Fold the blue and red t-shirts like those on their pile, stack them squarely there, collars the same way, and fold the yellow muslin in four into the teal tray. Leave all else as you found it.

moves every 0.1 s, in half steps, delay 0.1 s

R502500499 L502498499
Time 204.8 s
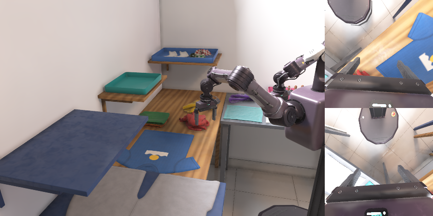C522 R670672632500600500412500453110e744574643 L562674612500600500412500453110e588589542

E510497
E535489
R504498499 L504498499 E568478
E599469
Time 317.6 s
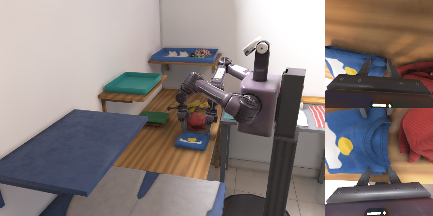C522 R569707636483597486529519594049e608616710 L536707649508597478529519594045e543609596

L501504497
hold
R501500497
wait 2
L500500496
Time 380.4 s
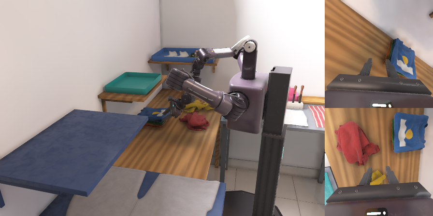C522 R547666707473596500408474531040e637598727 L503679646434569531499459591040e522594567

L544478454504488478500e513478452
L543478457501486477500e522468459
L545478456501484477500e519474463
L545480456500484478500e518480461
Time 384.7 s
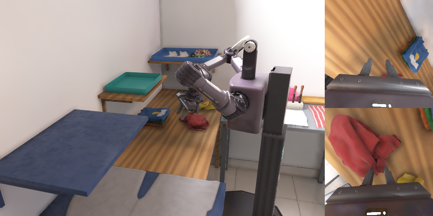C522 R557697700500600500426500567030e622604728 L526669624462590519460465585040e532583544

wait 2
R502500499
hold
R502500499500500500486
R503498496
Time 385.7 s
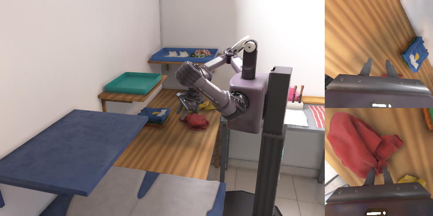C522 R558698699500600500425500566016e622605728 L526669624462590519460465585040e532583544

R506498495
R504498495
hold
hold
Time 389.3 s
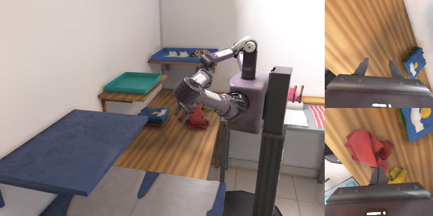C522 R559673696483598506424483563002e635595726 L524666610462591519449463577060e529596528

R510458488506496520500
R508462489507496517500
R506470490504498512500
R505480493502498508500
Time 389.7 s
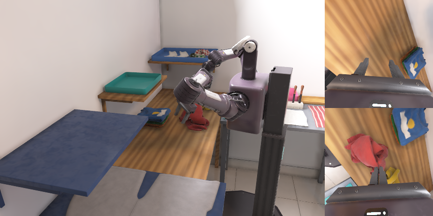C522 R561664694470595510425470559002e643596726 L524666610462591519449463577060e529596528

R504490495
R504496498501500502500
hold
hold
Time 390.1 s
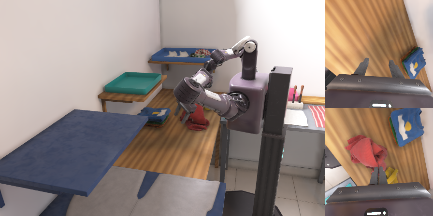C522 R562662693467594510426468559002e646597726 L524666610462591519449463577060e529596528

Re500492496 L502496499
R502492499e500486496 L502492499e497494504
R501482497e497482499 L502484499e497486504
R501474497e496476500 L504476498e498478501
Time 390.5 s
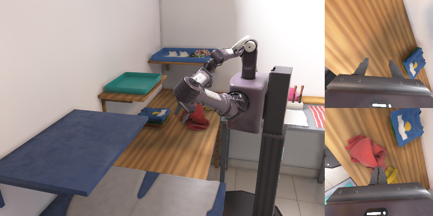C522 R561661693468594510426468559002e646595726 L524665610462591518449463577060e529595528

R502468499e498470501 L504468498e498470501
R502462499e498462501 L502462499e498462501
R502454499e497456499 L502454499e498458501
R502448499e499454498 L502448499e500456500
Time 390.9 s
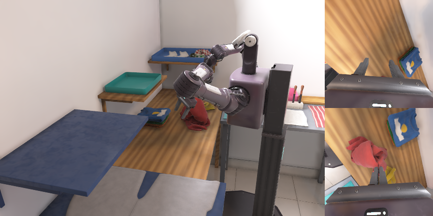C522 R561654693468594510426468559002e646589726 L524658610462591519449463577060e529589528

R501446497e499456498 L502448499e502456499
R501454497e497458499 L502454499e500460500
R502460499e497460499 L502458499e498462501
R502460499e498460501 L502460499e498462501
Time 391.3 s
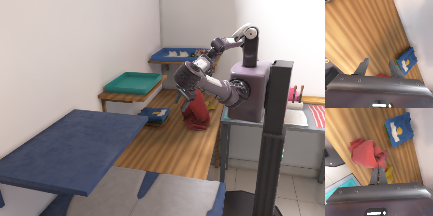C522 R561643693468594510426468559002e646579725 L524647610462590519449463577060e529579528

R502460499e498460501 L502462499e498460501
R502458499e498460501 L501460497e498460501
R502456499e498458501 L501456497e498460501
R504458498e498458501 L504458498e499458503
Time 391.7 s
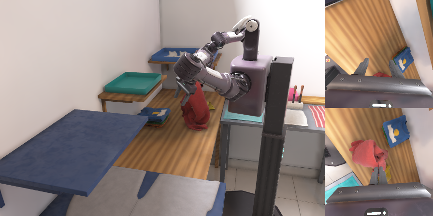C522 R561634693468594510426468559002e646570725 L524638610462590519449463577060e529570528

R504458498e497458499 L504458498e499458503
R501458497e497458499 L502458499e499460503
R501460497e496460500 L502460499e498462501
R502458499e498460501 L502458499e498460501
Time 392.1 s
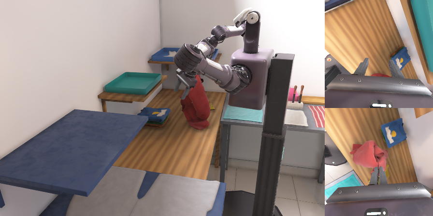C522 R561625693468594510426468559002e646561725 L524629610462591518449463577060e529561528

R502458499e498458501 L502458499e498460501
R502456499e497458499 L502458499e499460503
R504458498e497460499 L504460498e499462503
R502460499e498462501 L504460498e498462501
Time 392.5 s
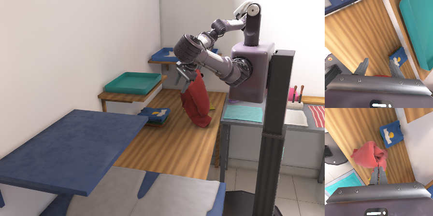C522 R561616693468594510426468559002e646552725 L524620610462591519449463577060e529552528

R502460499e498460501 L501460497e498462501
R501458497e497458499 L501458497e498460501
R501458497e497458499 L502458499e499460503
R504460498e498462501 L502460499e499462503
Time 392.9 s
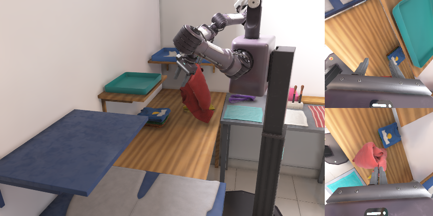C522 R561607693468594510426468559002e646543725 L524611610462591518449463577060e529543528

R504460498e498462501 L502462499e498462501
R502460499e496460500 L504460498e498462501
R502458499e496458500 L504458498e498460501
R502456499e497458499 L502456499e499458503
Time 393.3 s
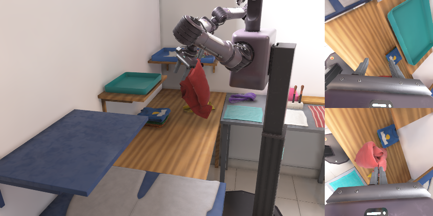C522 R561599693468594510426468559002e646535726 L524603610462590519449463577060e529535528

R503458496e497460499 L502460499e499460503
R503462496e497462499 L503462496e496464502
R502468499e496462502 L503468496e496464502
R502474499e496468502 L502476499e496468505
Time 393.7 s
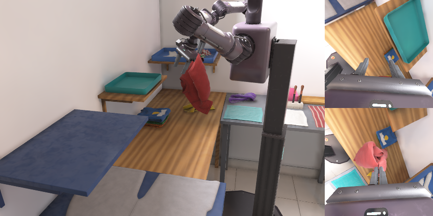C522 R561590693468594510426468559002e646526726 L524594610462590519449463577060e529526528

R502482499e496480502 L502484499e496480505
hold
hold
hold
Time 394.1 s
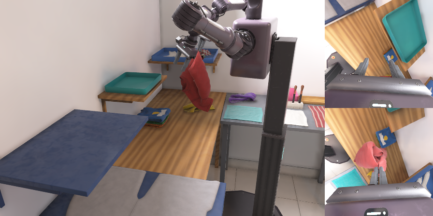C522 R561588693468594510426468559002e646521726 L524592610462591519449463577060e529521528

R503496496
hold
hold
B496504504
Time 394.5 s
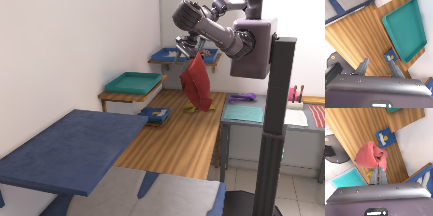C522 R561587693468594510426468559002e646521726 L524592610462591519449463577060e529521528

B486512513
L503496494 B474523525
B465531533
B460535538
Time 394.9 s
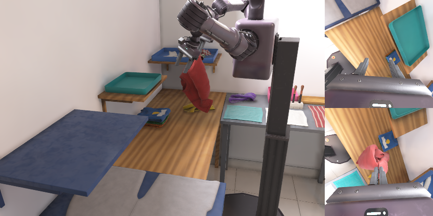C522 R560588683467594508423469556002e644521719 L527592597461591516445463575060e535521517

B459535538
B463532535
B472525527
B484514516
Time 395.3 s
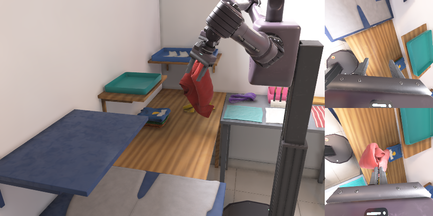C522 R562586648466594506417467546002e639521699 L539591560459590513437462568060e554521486

hold
hold
hold
hold
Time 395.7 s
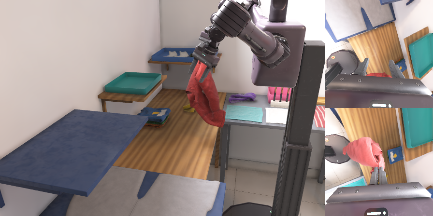C522 R561588648466594504417468545002e639522695 L539591560459591511436463567060e558520480

hold
hold
hold
hold
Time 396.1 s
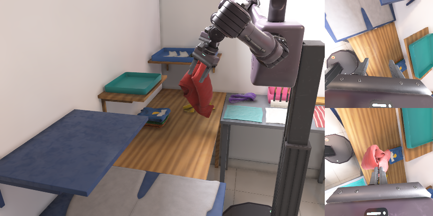C522 R561587647466594505417468545002e638521695 L540591558459590512436462567060e559521479

hold
hold
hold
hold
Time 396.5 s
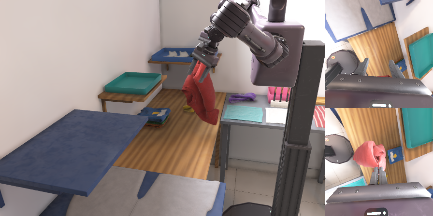C522 R561588647466594504417468545002e638521694 L539591559459591511436463567060e558521479

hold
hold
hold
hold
